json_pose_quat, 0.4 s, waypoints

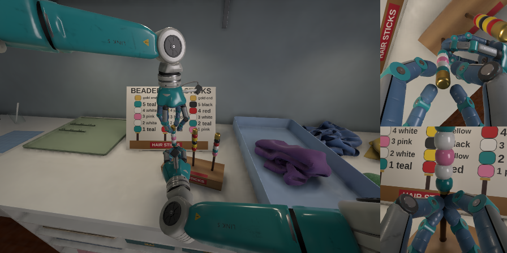R 509 54 100, 99 17 0, 12 -70 -70, 3, tips 0 -8 121, 9 0 122, 0 9 122, -10 0 122. L 516 54 199, 0 0 -100, -32 -95 0, 25, tips 0 20 123, 19 0 123, 0 -19 123, -20 0 123. Base. Head 0 30. Camera 167 0 400, 87 0 -50, 0 -100 0
{"right": {"position": [0.509, 0.054, 0.100], "rotation": [0.322, -0.674, 0.212, -0.630], "gripper": 0.003, "thumb": [0.000, -0.008, 0.121], "index": [0.009, 0.000, 0.122], "middle": [0.000, 0.009, 0.122], "ring": [-0.010, 0.000, 0.122]}, "left": {"position": [0.516, 0.054, 0.199], "rotation": [0.002, -0.987, 0.162, -0.001], "gripper": 0.025, "thumb": [0.000, 0.020, 0.123], "index": [0.019, 0.000, 0.123], "middle": [0.000, -0.019, 0.123], "ring": [-0.020, 0.000, 0.123]}, "base": [0.000, 0.000, 0.000], "head": [0.000, 0.524]}

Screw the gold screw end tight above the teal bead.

{"right": {"position": [0.509, 0.055, 0.100], "rotation": [0.322, -0.675, 0.211, -0.629], "gripper": 0.000, "thumb": [0.000, 0.008, 0.110], "index": [-0.016, 0.000, 0.103], "middle": [0.000, -0.017, 0.103], "ring": [0.015, 0.000, 0.103]}, "left": {"position": [0.516, 0.054, 0.198], "gripper": 0.014, "thumb": [0.000, 0.014, 0.122], "index": [0.016, 0.000, 0.123], "middle": [0.000, -0.015, 0.123], "ring": [-0.016, 0.000, 0.123]}, "base": [-0.001, 0.000, 0.000]}
